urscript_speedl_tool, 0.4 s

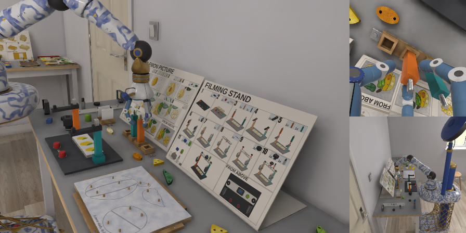R -108 376 997, 0 100 -1, -53 1 85, 41, tips 0 -29 146, 25 14 146, -24 14 147. Base. Camera 476, 1 33 94, 100 -4 0

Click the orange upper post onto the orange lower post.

speedl(in_tool([0.000, 0.000, 0.000, 0.00, 0.00, 0.00]), a=5)
rq_move(205)
set_thumb([0.000, 0.015, 0.000])
set_index([-0.014, -0.007, -0.001])
set_middle([0.016, -0.010, -0.002])
set_base([0.000, 0.000, 0.000])
